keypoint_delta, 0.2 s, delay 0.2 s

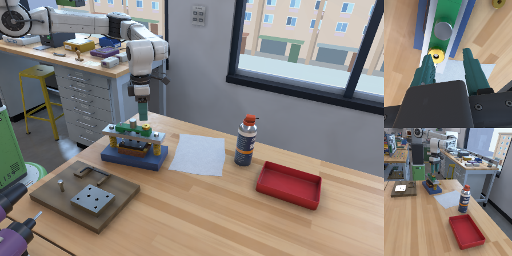R -159 477 881, 0 100 0, -22 0 97, 42. Base. Camera 667, 2 51 86, 100 -4 0

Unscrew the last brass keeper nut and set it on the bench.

R511506480492501498507501501 B500500500
